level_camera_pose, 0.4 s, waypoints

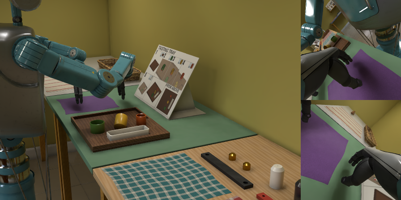R -151 553 1883, 0 100 0, -22 0 98, 52, tips 15 13 124, 21 80 125, 4 80 125. L -360 554 1832, 1 100 0, -22 0 98, 68, tips 15 -5 124, 21 -88 126, 4 -89 125. Base. Camera 1400, -1 30 96, 100 2 0
R462638721500600500478500598052t500500500i500500500m500500500 L410638708501600500478500598068t500500500i500500500m500500500 B500500500

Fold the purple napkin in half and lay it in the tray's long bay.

Rt500499500 Li500499500 B481498584
